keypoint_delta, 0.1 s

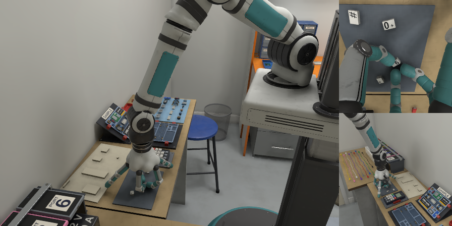R -84 626 663, 0 100 0, 43 0 -90, 15, tips 0 -15 133, 113 -37 129, 9 13 133, -9 13 133, -113 -36 129. Base. Camera 637, 0 47 88, 100 0 0

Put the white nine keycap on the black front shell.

R500502501499500504502500496t500500500i500500500m500500500r500500500l500500500 B500500500
